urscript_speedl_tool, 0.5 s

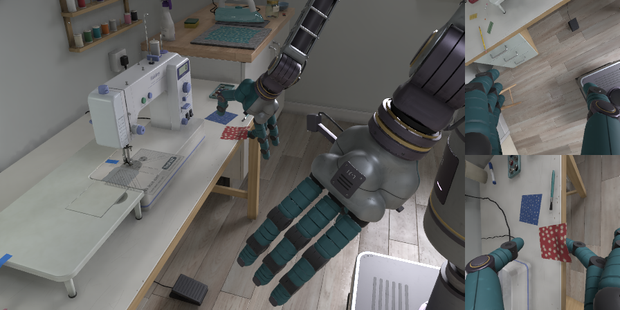R 7 683 1307, -41 75 52, 76 60 -26, 93, tips 0 -62 232, 37 164 207, 0 59 235, -37 164 207. L 129 485 493, -36 92 13, 70 18 70, 202, tips 0 120 232, 37 -117 235, 0 -116 235, -37 -117 234. Camera 1472, 0 53 85, 100 0 0

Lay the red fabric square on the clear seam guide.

speedl(in_tool([-0.002, 0.014, 0.000, 0.00, 0.00, 0.00]), a=5) # right
rq_move(161) # right
set_thumb([0.000, 0.014, 0.000]) # right
set_index([0.000, 0.000, 0.000]) # right
set_middle([0.000, -0.015, 0.000]) # right
set_ring([0.000, 0.000, 0.000]) # right
speedl(in_tool([0.000, 0.000, 0.000, 0.00, 0.00, 0.00]), a=5) # left
rq_move(0) # left
set_thumb([0.000, 0.000, 0.000]) # left
set_index([0.000, 0.000, 0.000]) # left
set_middle([0.000, 0.000, 0.000]) # left
set_ring([0.000, 0.000, 0.000]) # left
